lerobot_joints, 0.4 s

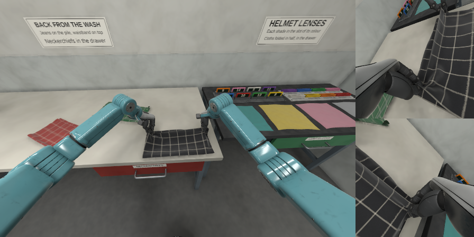R joints 56 13 -36 74 25 -84 25, 611 -144 880, -18 -1 -98, 98 9 -18, 0, tips 15 42 125, 22 49 125, 5 48 126. L joints 61 25 -50 76 51 -74 4, 592 155 881, -14 9 -99, -83 52 17, 0, tips 18 -46 122, 24 -54 126, 7 -44 124. Torso joints 307. Base. Head 0 42. Camera 152 0 1369, 74 0 -67, 0 -100 0
{"right_j1.pos": 55.5, "right_j2.pos": 12.9, "right_j3.pos": -36.1, "right_j4.pos": 73.9, "right_j5.pos": 25.0, "right_j6.pos": -83.9, "right_j7.pos": 24.9, "right_grip.pos": 0, "right_thumb_x.pos": 14.6, "right_thumb_y.pos": 42.0, "right_thumb_z.pos": 124.6, "right_index_x.pos": 22.2, "right_index_y.pos": 48.5, "right_index_z.pos": 125.1, "right_middle_x.pos": 5.4, "right_middle_y.pos": 48.1, "right_middle_z.pos": 126.1, "left_j1.pos": 61.0, "left_j2.pos": 25.0, "left_j3.pos": -49.9, "left_j4.pos": 76.5, "left_j5.pos": 50.7, "left_j6.pos": -74.1, "left_j7.pos": 3.8, "left_grip.pos": 0, "left_thumb_x.pos": 18.1, "left_thumb_y.pos": -46.2, "left_thumb_z.pos": 122.2, "left_index_x.pos": 24.1, "left_index_y.pos": -54.5, "left_index_z.pos": 125.7, "left_middle_x.pos": 6.7, "left_middle_y.pos": -44.0, "left_middle_z.pos": 123.5, "t1.pos": 306.6, "forward.pos": 0.0, "left.pos": 0.0, "turn_left.pos": 0.0, "pan.pos": 0.0, "tilt.pos": 42.1}

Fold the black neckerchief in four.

{"right_j1.pos": 55.5, "right_j2.pos": 12.9, "right_j3.pos": -36.0, "right_j4.pos": 73.8, "right_j5.pos": 25.0, "right_j6.pos": -84.0, "right_j7.pos": 24.8, "right_grip.pos": 0, "right_thumb_x.pos": 19.0, "right_thumb_y.pos": 72.5, "right_thumb_z.pos": 109.5, "right_index_x.pos": 18.0, "right_index_y.pos": 28.3, "right_index_z.pos": 114.7, "right_middle_x.pos": 4.8, "right_middle_y.pos": 37.1, "right_middle_z.pos": 119.8, "left_j1.pos": 61.0, "left_j2.pos": 25.0, "left_j3.pos": -49.9, "left_j4.pos": 76.5, "left_j5.pos": 50.7, "left_j6.pos": -74.2, "left_j7.pos": 3.8, "left_grip.pos": 0, "left_thumb_x.pos": 18.9, "left_thumb_y.pos": -67.8, "left_thumb_z.pos": 111.3, "left_index_x.pos": 19.2, "left_index_y.pos": -34.6, "left_index_z.pos": 116.2, "left_middle_x.pos": 5.3, "left_middle_y.pos": -38.5, "left_middle_z.pos": 120.1, "t1.pos": 306.6, "forward.pos": -0.1, "left.pos": 0.0, "turn_left.pos": 0.0, "pan.pos": 0.0, "tilt.pos": 42.3}
